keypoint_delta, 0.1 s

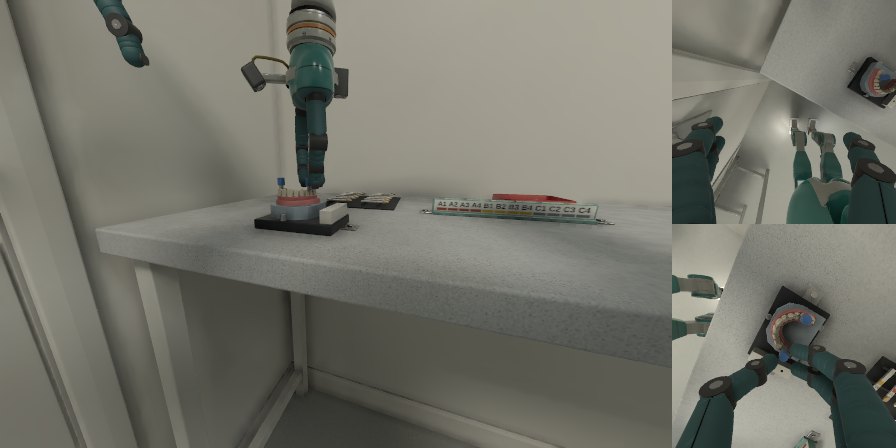R -32 11 318, -1 100 0, -22 -1 97, 13, tips 0 -15 145, 12 15 146, -12 14 147. L -267 -110 239, 0 100 0, 99 0 10, 126, tips 0 75 145, 12 -74 147, -12 -74 147. Base. Camera 83, 0 24 97, 100 0 0

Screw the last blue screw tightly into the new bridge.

R498501503514500509490500487t500500500i500500500m500500500 L500500500 B500500500
